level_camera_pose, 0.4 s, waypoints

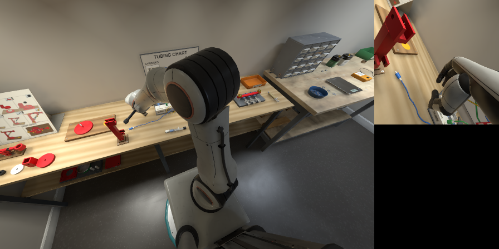R -305 610 564, 4 95 32, -75 -18 64, 13, tips 25 42 155, 25 91 157, 9 62 106, -14 57 94, -30 55 85. Base. Camera 1589, 0 81 59, 100 0 0
R424652391504595532425482564013t500500500i500500500m500500500r500500500l500500500 B500500500

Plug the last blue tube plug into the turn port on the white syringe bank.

R412661382485599500426489567013
